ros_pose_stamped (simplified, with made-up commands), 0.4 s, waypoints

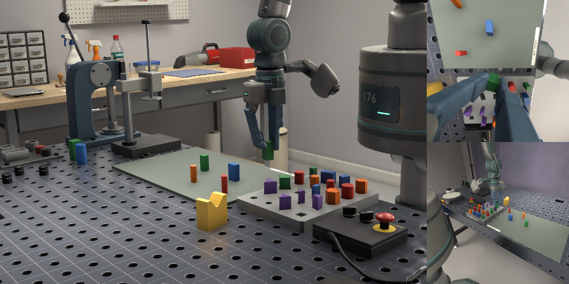R 509 39 118, -2 0 -100, -100 7 2, 19. Base. Camera 1148 1090 425, -41 -88 -24, -90 43 -4
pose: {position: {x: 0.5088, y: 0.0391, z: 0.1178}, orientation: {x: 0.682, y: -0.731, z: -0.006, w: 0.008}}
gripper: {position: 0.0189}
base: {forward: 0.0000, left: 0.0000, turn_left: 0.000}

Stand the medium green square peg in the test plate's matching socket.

pose: {position: {x: 0.4856, y: 0.1212, z: 0.0960}, orientation: {x: 0.773, y: -0.634, z: -0.010, w: 0.010}}
gripper: {position: 0.0000}
base: {forward: -0.0001, left: 0.0000, turn_left: 0.000}
